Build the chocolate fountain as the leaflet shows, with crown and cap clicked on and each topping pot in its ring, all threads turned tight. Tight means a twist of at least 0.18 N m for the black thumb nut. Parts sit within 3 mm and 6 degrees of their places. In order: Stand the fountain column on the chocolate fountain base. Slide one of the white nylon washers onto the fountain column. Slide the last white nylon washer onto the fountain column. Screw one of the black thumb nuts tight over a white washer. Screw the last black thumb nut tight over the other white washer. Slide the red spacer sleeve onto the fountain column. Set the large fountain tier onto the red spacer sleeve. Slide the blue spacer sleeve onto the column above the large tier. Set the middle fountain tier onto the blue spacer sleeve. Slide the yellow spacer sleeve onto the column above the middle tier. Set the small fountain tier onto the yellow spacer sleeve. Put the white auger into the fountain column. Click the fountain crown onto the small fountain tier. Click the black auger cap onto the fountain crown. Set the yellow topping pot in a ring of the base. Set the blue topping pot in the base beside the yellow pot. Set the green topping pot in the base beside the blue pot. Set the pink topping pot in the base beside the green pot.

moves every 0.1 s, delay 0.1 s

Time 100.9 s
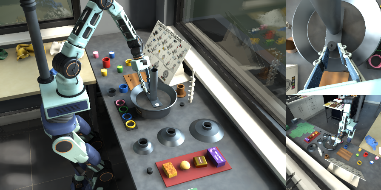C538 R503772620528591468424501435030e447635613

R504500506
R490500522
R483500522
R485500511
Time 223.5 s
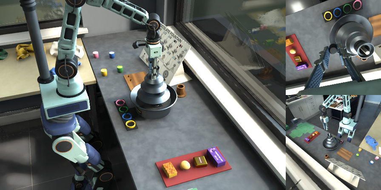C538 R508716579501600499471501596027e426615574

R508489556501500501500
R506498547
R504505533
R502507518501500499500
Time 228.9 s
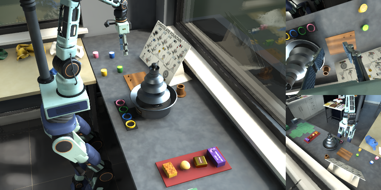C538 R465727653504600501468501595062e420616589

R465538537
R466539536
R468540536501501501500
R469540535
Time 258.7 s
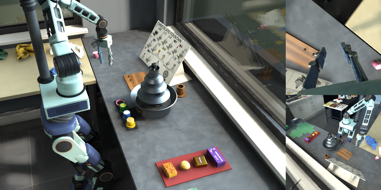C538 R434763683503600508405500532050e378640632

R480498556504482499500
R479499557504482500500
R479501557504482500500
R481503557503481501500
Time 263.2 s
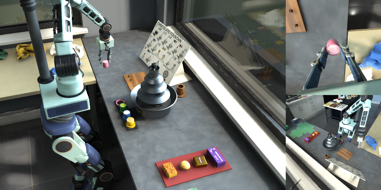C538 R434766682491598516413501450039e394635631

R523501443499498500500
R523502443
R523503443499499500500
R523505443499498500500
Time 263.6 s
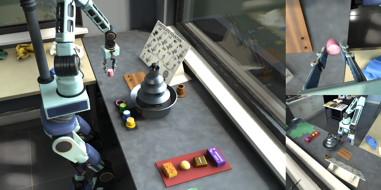C538 R445767654491598516415500448039e407627620

R524508442499498500500
R523511443499498500500
R522513444499498500500
R520517446499498500500
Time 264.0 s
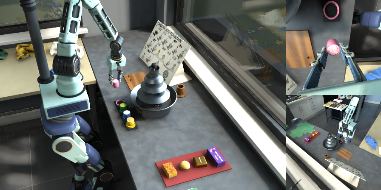C538 R454770632490598516416500446039e417625616

R517520453499497500500
R512520465
R507516479
R503510490499499499500
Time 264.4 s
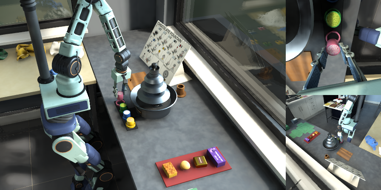C538 R461778614489598515418500443039e433630615

R501503497
hold
hold
R499505500
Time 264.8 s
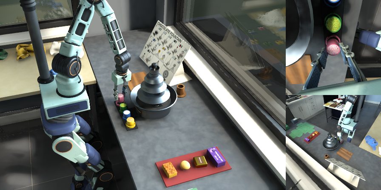C538 R462780613490599514418500443039e436631616

R498511500
R499513500
R500511500
R500506500
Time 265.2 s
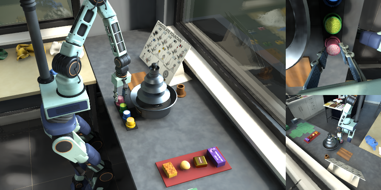C538 R461785613490598514418500443039e440635618

hold
hold
R500500500500500500531
hold
hold
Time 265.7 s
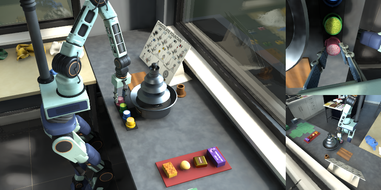C538 R461785613490599514418500443040e441635618

hold
hold
hold
R500498499
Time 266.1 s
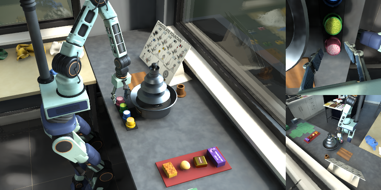C538 R461785613490599514418500443070e441635618

R502487498
R503473497
R502459497497500498500
R500452498494500496500
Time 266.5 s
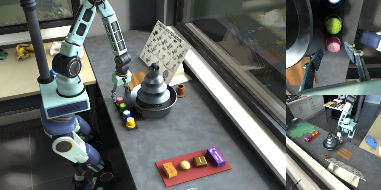C538 R462780612490598514418500443070e436631615

R496459501491500494500e445474479
R493470505488501493500e452483483
R492477508487500492500e457490489
R491484508488500492500e459498503
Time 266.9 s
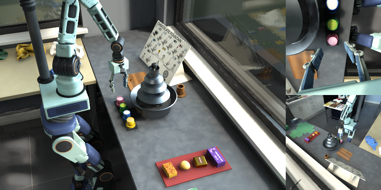C538 R460762612498600503418500443070e413620605

R491491507490500493500e461505515
R494497505494500496500
R498499502
hold
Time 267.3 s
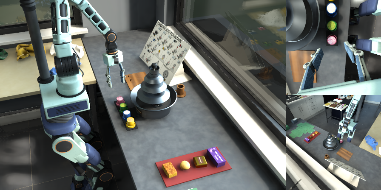C538 R456758615508599489418500443070e399620608

hold
hold
hold
hold
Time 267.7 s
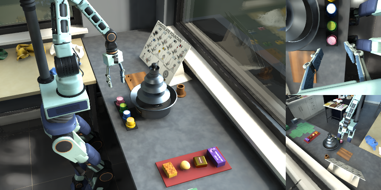C538 R457758615508599488418500443070e399620608

hold
hold
hold
hold
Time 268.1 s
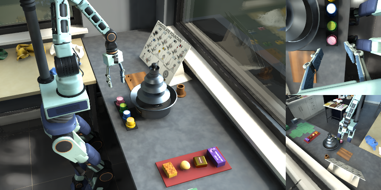C538 R457758615508599489418500443070e399620608

hold
hold
hold
hold
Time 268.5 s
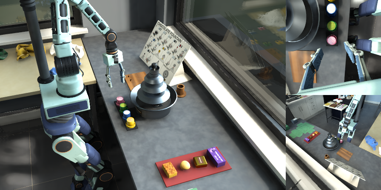C538 R457758615508599489418500443070e399620608

done
